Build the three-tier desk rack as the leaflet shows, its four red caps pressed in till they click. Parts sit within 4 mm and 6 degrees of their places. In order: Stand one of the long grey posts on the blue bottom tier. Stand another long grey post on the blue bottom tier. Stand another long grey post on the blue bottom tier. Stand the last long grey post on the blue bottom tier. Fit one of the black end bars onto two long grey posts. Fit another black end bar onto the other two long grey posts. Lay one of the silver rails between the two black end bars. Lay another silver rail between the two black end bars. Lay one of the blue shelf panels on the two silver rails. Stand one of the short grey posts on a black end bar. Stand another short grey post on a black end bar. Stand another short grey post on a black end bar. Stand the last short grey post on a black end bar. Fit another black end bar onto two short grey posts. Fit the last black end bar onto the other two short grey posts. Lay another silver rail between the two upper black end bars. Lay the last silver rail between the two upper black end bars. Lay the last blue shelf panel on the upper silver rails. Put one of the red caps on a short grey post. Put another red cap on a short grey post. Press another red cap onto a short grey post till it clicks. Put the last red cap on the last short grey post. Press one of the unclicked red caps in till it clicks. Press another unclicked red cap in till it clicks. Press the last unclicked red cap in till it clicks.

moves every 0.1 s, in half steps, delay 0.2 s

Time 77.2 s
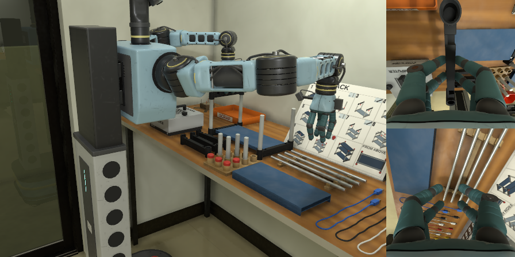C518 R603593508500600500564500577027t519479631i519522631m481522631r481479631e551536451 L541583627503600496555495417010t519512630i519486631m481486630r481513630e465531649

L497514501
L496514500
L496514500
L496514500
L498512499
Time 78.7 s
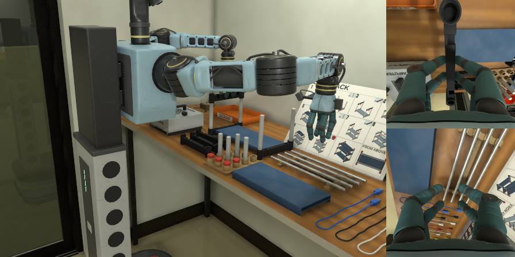C518 R603593508500600500564500577027t519479631i519522631m481522631r481479631e551536451 L541587627503600496555495417010t519512630i519486631m481486630r481513630e466532650

R385488575501508496500 L497496501t500504500i500496500m500496500r500504500
R362488590503510497500 L497478501t500505500i500496500m500497500r500505500
R352488597503512497500e511484517 L492458504i500497500m500497500
R346488599505512498500e518472532 L470442523t500503500r500503500
R346490599505512498500 L442440547502500501500t500503500i500499500m500498500r500502500
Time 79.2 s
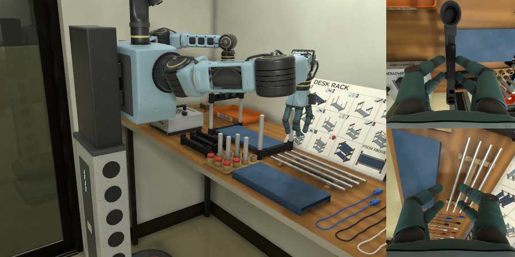C518 R584591520502600500568498573027t519479631i519522631m481522631r481479631e550537450 L541586627503600496555495417019t519517630i519481631m481482631r481517630e466532650

R344496600504512500500 L413456575504500501500t500502501i500499500m500498500r500502501
R344504600503512499500 L392476592t500502501
R344516600503512499500e543452614 L381492603503500503500i500499500
R345524598504510500500e538450633 L379502605503500503500r500501500
R347534597504510500500 L382504600505500504500
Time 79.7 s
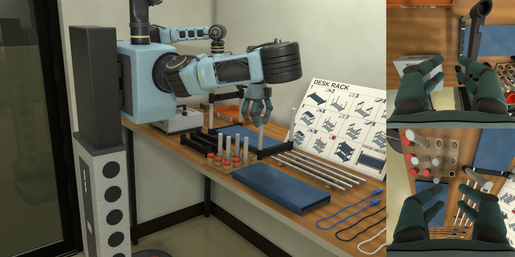C518 R555590539505600502574495567027t519479631i519522631m481522631r481479631e555530460 L528577638503600497555496417025t519520631i519480631m481479631r481520631e454530654

R350544594504510500500 L393504589505500504500
R354558591504512500500 L412502572
R359570589506510500500 L434502552
R365578584506510500500e478514688 L459502532
R376578578506508500500
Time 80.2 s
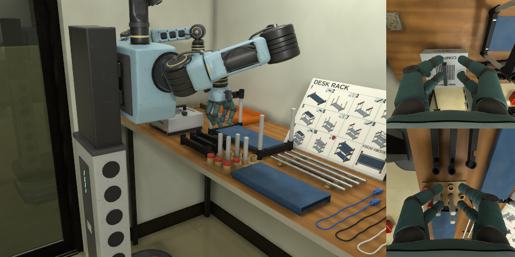C518 R527598558508600503578492562027t519479631i519522631m481522631r481479631e561522490 L508577656501600500555499417026t519521631i519479631m481479631r481521631e433533659

R396566562506508500500
R421550546
R452532527
hold
hold
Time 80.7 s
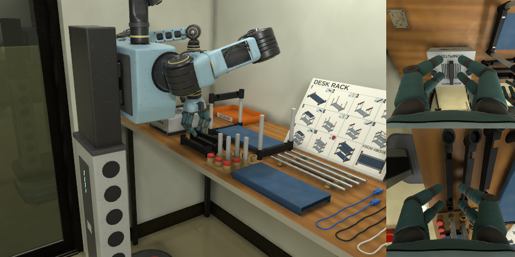C518 R506611571509600505582490557027t519479631i519522631m481522631r481479631e555526522 L504578659501600500555499417026t519521631i519479631m481479631r481521631e428534659

hold
hold
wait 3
R502500494 L500498494
hold
hold
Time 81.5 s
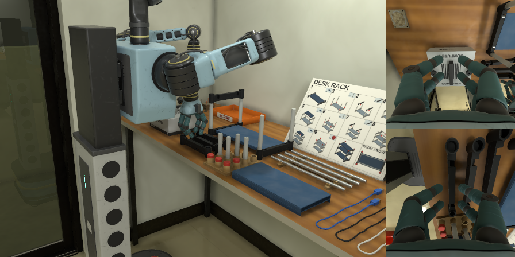C518 R504613572508600506582490557027t519479631i519522631m481522631r481479631e554527525 L504578659501600500555499417026t519521631i519479631m481479631r481521631e428534659

hold
hold
R502516501
R503532503
R505548504
R505554504 L501498498
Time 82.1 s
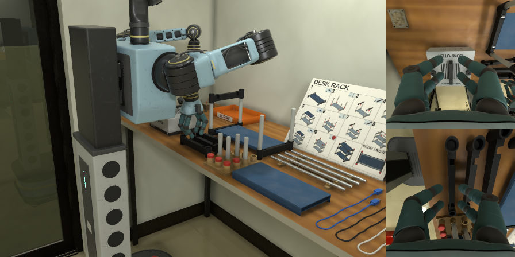C518 R504613572508600506582490557027t519479631i519522631m481522631r481479631e554528525 L504578659501600500555499417026t519521631i519479631m481479631r481521631e428534659

R506552502
R504546501
R503530499
hold
R501506498
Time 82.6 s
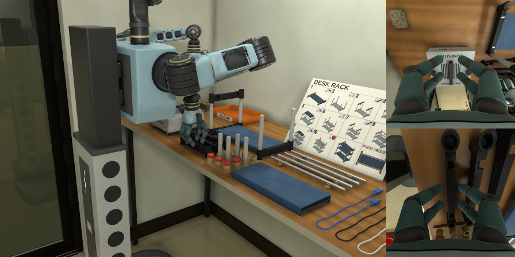C518 R505623573508600506582490557027t519479631i519522631m481522631r481479631e554533528 L504578659501600500555499417026t519521631i519479631m481479631r481521631e428534659

hold
hold
hold
Rt500505500i500494500m500495500r500504500
hold
Rt500505500i500494500m500495500r500504500
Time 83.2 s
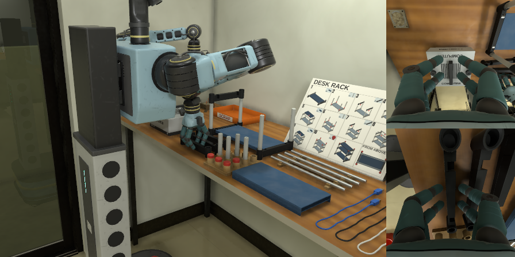C518 R506625573508600506582490557027t519479631i519522631m481522631r481479631e554535528 L504578659501600500555499417026t519521631i519479631m481479631r481521631e428534659

Rt500505500i500495500m500495500r500504500
Rm500496500r500504500
Rt500503499i500495498m500496499r500504499
Rt500510496i500483493m500485494r500514494
Rt500516492i500474486m500476487r500523488
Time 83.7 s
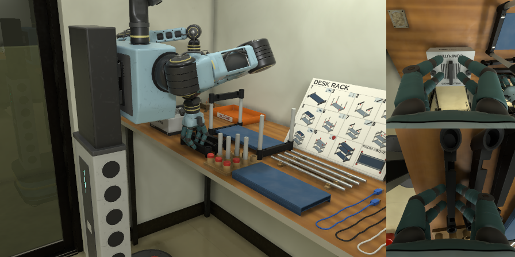C518 R506625573508600506582490557014t519485631i519515632m481516631r481484631e554535528 L504578659501600500555499417026t519521631i519479631m481479631r481521631e428534659

R499496497i500476488m500478489r500522489
R499476497500498500500t500514493i500478489m500480490r500520490
R505450498500496500500t500515493i500477488m500479489r500521489e501470485
R530420494498482499500i500476487m500478489r500523489e511452457
R560402488496466499500t500517492i500474485m500476487r500525487e524442424
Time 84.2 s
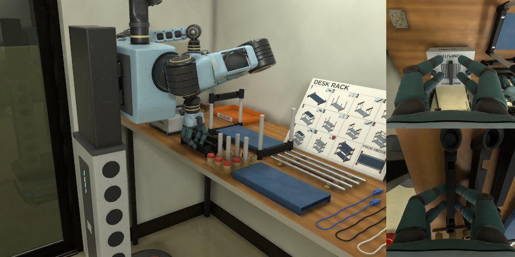C518 R505624573508600506582490557010t519487630i519513631m481513630r481486630e554534528 L504578659501600500555499417026t519521631i519479631m481479631r481521631e428534659

R596398482496448500500i500473485m500475487e534450389
R622404476495434502500e534464374
R637412474493424502500
R644418472493420502500
R646422473494418500500
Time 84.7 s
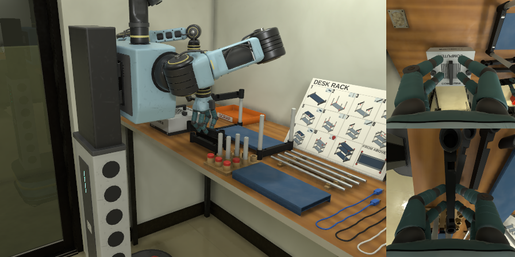C518 R518608572507600506566492574010t519487630i519513630m481513630r481487630e559525513 L504578659501600500555499417026t519521631i519479631m481479631r481521631e428534659

R649422472496416500500
R651422472496416500500
R651422470496416500500
R651424470496416500500e497502461
R649428472497416501500e497500473
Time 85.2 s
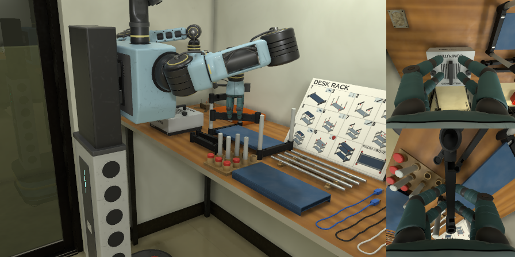C518 R546592567502600505517495598010t519487630i519513630m481513630r481487630e562525491 L504578659501600500555499417026t519521631i519479631m481479631r481521631e428534659

R644444472497418501500e500504489
R637464474499424502500e503510503
R615488476498436499500
R588502481500452500500
R552506487499470497500
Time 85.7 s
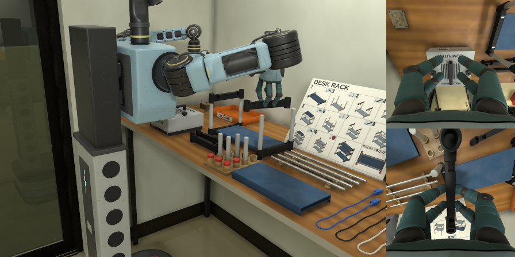C518 R574579563498600504463496593010t519487630i519513630m481513630r481487630e562526485 L504578658501600500555500417026t519521631i519479631m481479631r481521631e428534659

R526504493
hold
hold
hold
hold
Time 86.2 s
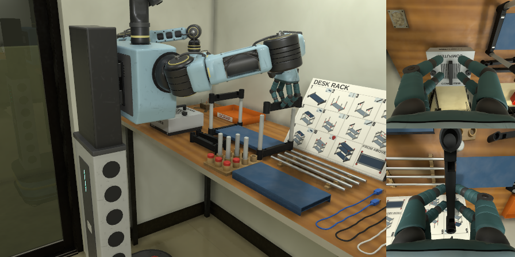C518 R586580561498600503444497583010t519487630i519513630m481513630r481487630e562527486 L504578658501600500555500417026t519521631i519479631m481479631r481521631e428534659

R498500499
R494502504502500501500
R491504507
R490504509504498501500
R490504509504498501500
R490506509504498501500
R490506509
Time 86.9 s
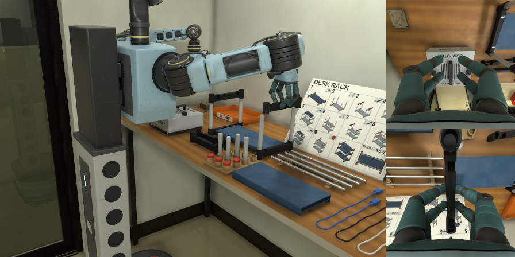C518 R585580562498600503444496582010t519487630i519513630m481513630r481487630e562528487 L504578658501600500555500417026t519521631i519479631m481479631r481521631e428534659

R490506509504498501500
R493506508
R493510506
R495512502
R497514501
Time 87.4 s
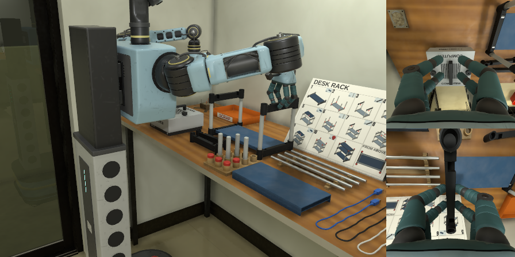C518 R584582564497600505443494582010t519487630i519513630m481513630r481487630e563528487 L504578659501600500555500417026t519521631i519479631m481479631r481521631e428534659

R498514499
R498514499
R499514497
R499516497
R499516497
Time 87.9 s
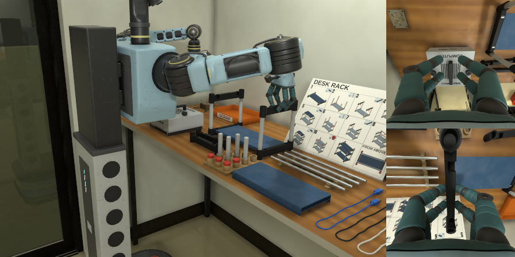C518 R583585565496600506442493581010t519487630i519513630m481513630r481487630e563530488 L504578658501600500555500417026t519521631i519479631m481479631r481521631e428534659

R499516497
R499512497
R499498497
hold
hold
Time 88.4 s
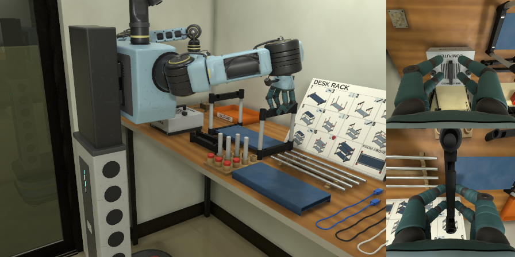C518 R583587565496600506442493581010t519487630i519513630m481513630r481487630e563531488 L504578658501600500555500417026t519521631i519479631m481479631r481521631e428534659

hold
hold
hold
Rt500514494i500478489m500480490r500521490
Rt500505498i500491497m500492497r500508497
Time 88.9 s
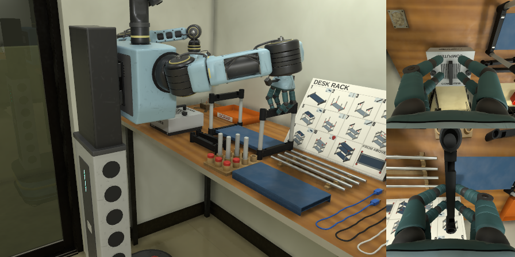C518 R583587565496600506442493581010t519487630i519513630m481513630r481487630e563531488 L504578659501600500555500417026t519521631i519479631m481479631r481521631e428534659

Rt500499500i500501500m500501500r500499500
Rt500497500i500503500m500503500r500497500
Rt500496500i500505500m500504500r500496500
hold
Ri500504500m500503500
Rt500498500i500503500m500503500r500498500
Rm500503500r500498500
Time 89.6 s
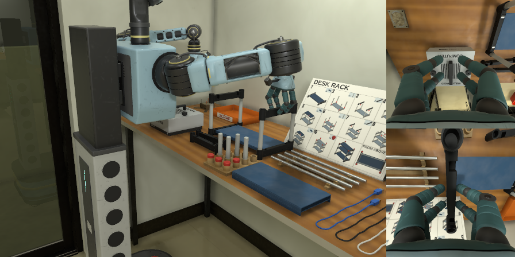C518 R583587565496600506442493581019t519482630i519518631m481517630r481482630e563531488 L504578659501600500555500417026t519521631i519479631m481479631r481521631e428534659

Rt500498501i500502500r500498501
R498496499m500502501r500498501
R499478497
R498454495500496500500t500499500
R500442477501476496500
R501442456503452491500
R503458435503430486500
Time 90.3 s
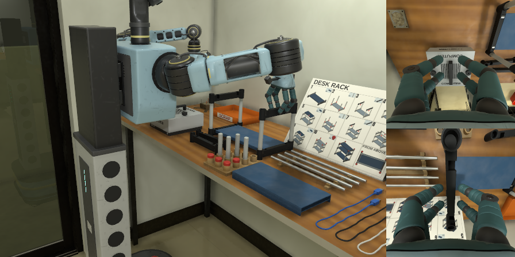C518 R583584564496600506442493581025t519479631i519521631m481521631r481479631e563530488 L504578659501600500555500417026t519521631i519479631m481479631r481521631e428534659

R505480423502418482500e487504425
R504512419501412481500e485514420
R505544417501410481500e482526417
R503578416498408482500e479538418
R503604416496408482500
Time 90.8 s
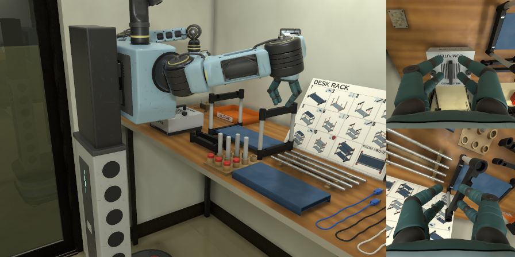C518 R585577553503600508413499550026t519479631i519521631m481521631r481479631e561529476 L504578658501600500555499417026t519521631i519479631m481479631r481521631e428534659

R503620416495408479500
R503628416493410478500
R502626420492412480500
R502618424490418479500
R502596437492432482500
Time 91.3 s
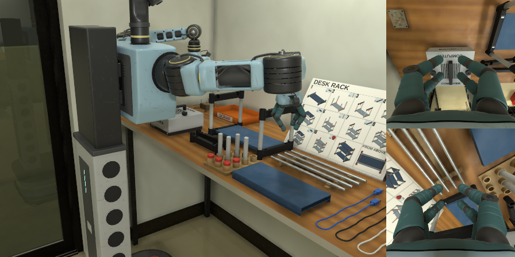C518 R586597537511599510401512490026t519479631i519521631m481521631r481479631e556538459 L504578658501600500555499417026t519521631i519479631m481479631r481521631e428534659

R501574451492448486500
R498544470496468492500
hold
hold
hold
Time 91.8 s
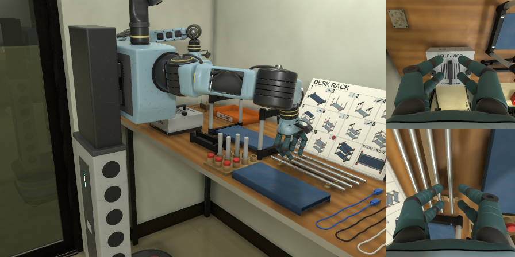C518 R587615526517598511417520448026t519479631i519521631m481521631r481479631e550545450 L504578658501600500555500417026t519521631i519479631m481479631r481521631e428534659

R498500499
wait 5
R497498501
hold
hold
hold
R501512503t500504500i500496500m500496500r500504500
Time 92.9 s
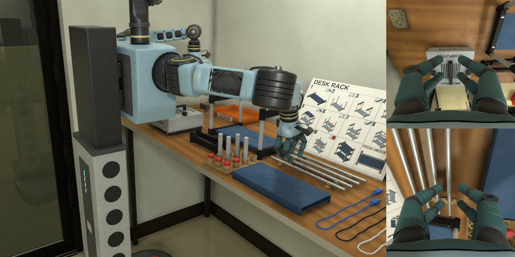C518 R587616525517598511418520446026t519479631i519521631m481521631r481479631e550545450 L504578658501600500555500417026t519521631i519479631m481479631r481521631e428534659

R504526508t500507498i500490497m500488497r500511497
R507542511t500503500i500497500m500497500r500503500
R509548512t500508497i500487496m500486495r500514495
R507548511t500499501i500502501m500503501r500497501e519502524
R506542507
R503526503i500506502
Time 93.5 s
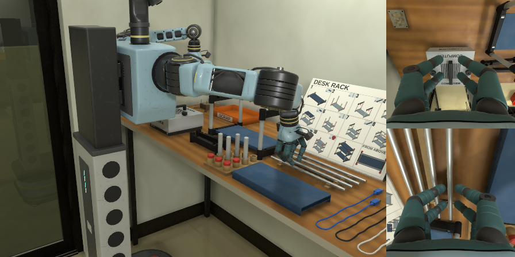C518 R588622527517598511418520446014t519484630i519514630m481514630r481486630e552546452 L504578658501600500555500417026t519521631i519479631m481479631r481521631e428534659

hold
hold
hold
R498500499
hold
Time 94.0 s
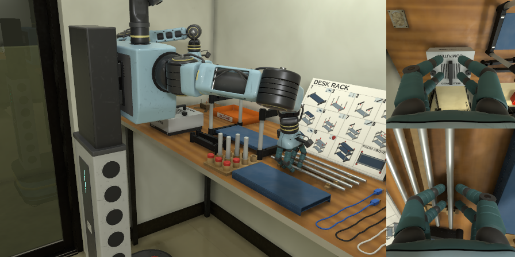C518 R589627528517598511418520446018t519483631i519517631m481517631r481483631e554546455 L504578658501600500555500417026t519521631i519479631m481479631r481521631e428534659

Rt500505500i500496500m500495500r500504500
hold
Ri500496500m500495500r500504500
Rt500501500i500499500m500499500r500501500
Rt500506497i500491496m500490496r500509496
Rt500513493i500480490m500480489r500520490
R498494499t500518490i500474485m500473484r500526485
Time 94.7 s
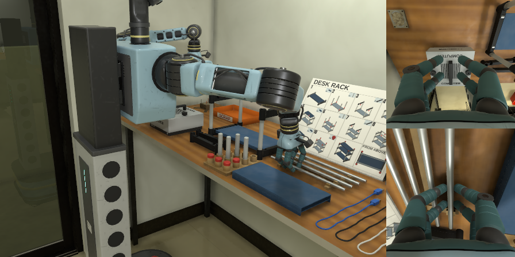C518 R589627528517598511418520446010t519487631i519513631m481513631r481486631e554546455 L504578658501600500555500417026t519521631i519479631m481479631r481521631e428534659

R494476498t500518491i500474485m500473484r500526485
R491452495t500520490i500470482m500470481r500530482
R489420494t500522488i500468479m500467478r500532479
R487392495
R489362502t500521488r500531480
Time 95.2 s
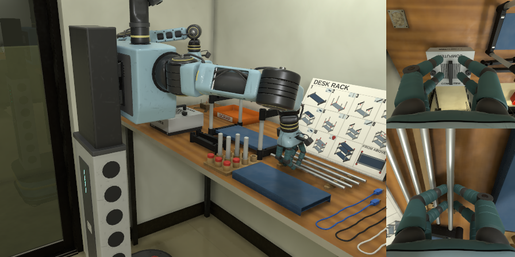C518 R589625528517598512418520446005t519489629i519511629m481510630r481489629e553546454 L504578658501600500555500417026t519521631i519479631m481479631r481521631e428534659

R488342510m500468478
R488330515497500501500
R484328522e510456519
R471344543496500505500e523448541
R456366569495498507500e534442564
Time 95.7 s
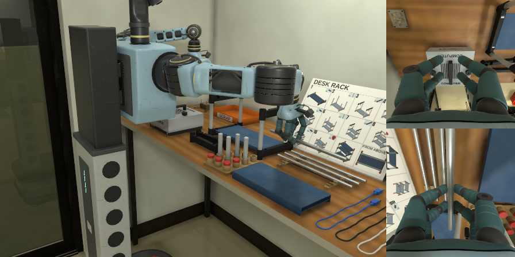C518 R587599528517598512418521446005t519490629i519511629m481510630r481489629e550541450 L504578658501600500555500417026t519521631i519479631m481479631r481521631e428534659

R436406600495498509500e545440593
R420440626493498508500e548444613
R410470642494498511500e545450634
R405490648494498511500e537458648
R405504648494498511500e527468653
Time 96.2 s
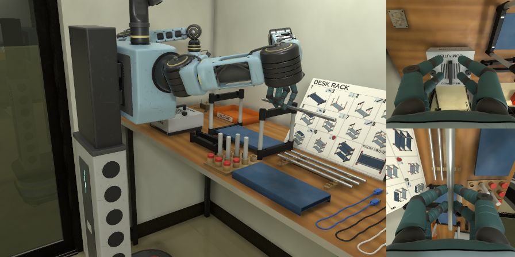C518 R578575542514599509418516445005t519490629i519511629m481510630r481489629e557531463 L504578658501600500555500417026t519521631i519479631m481479631r481521631e428534659

R404514650494498511500e515476661
R405522648494498511500e503488665
R405526648496498511500e489494664
R407526643496498511500
R413524632497498509500
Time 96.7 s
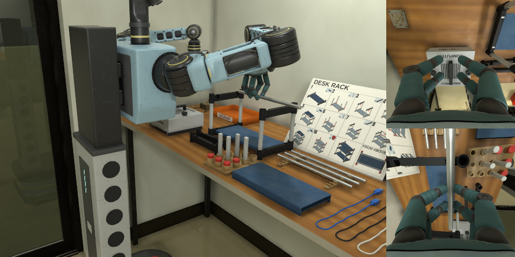C518 R560575571507600503418507444005t519490629i519511629m481510630r481489629e562524493 L504578658501600500555500417026t519521631i519479631m481479631r481521631e428534659

R428520608497498508500
R447516581
R468510548500500504500
hold
R493502506502500501500
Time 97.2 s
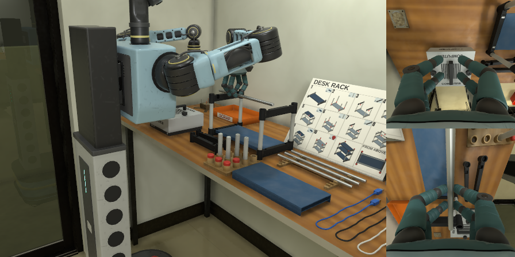C518 R544580595501600499418500443005t519490629i519511629m481510630r481489629e556525520 L504578659501600500555500417026t519521631i519479631m481479631r481521631e428534659

hold
hold
hold
hold
hold
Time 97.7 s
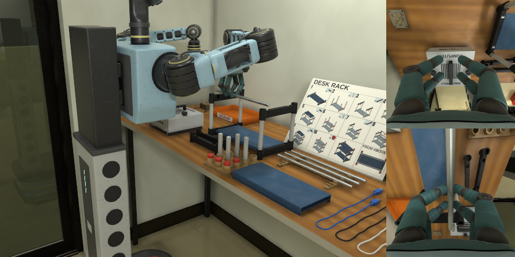C518 R542580599500600500418500443005t519490629i519511629m481510630r481489629e555526523 L504578659501600500555500417026t519521631i519479631m481479631r481521631e428534659

R502500494
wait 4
R500500496
R502504494498500499500
R505506493497500497500t500520489i500468478m500467477
R507510492495500496500
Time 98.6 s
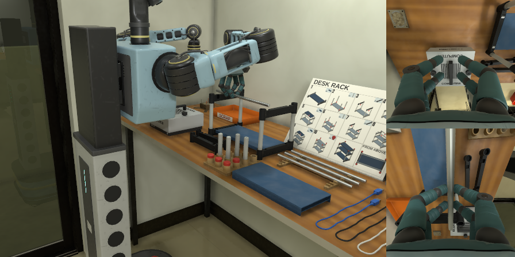C518 R542581598500600500418500443005t519490629i519511629m481510630r481489629e555526523 L504578659501600500555499417026t519521631i519479631m481479631r481521631e428534659

R505512493
R502514494e497500508
R499514497498500499500
R497510501
R494508504
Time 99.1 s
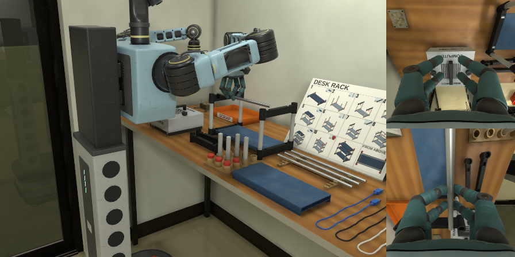C518 R543583597502600497418500443005t519490629i519511629m481510630r481489629e555527523 L504578659501600500555499417026t519521631i519479631m481479631r481521631e428534659

R493506506
R495510502502500501500
R498512499504500501500
R500514496508500503500
R502512494509500505500
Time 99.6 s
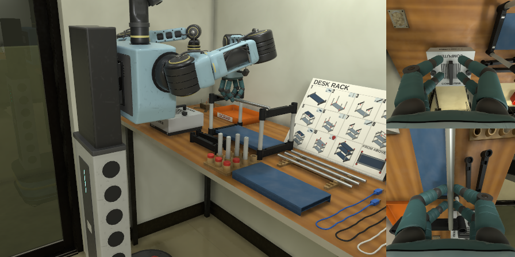C518 R542585599501600497418499443005t519490629i519511629m481510630r481489629e554527525 L504578659501600500555499417026t519521631i519479631m481479631r481521631e428534659

R503512492
R500514494505500504500
R500516496i500467478m500466476r500532479
R499498497500500500500
R501494498500500500500t500521488m500468477r500532478
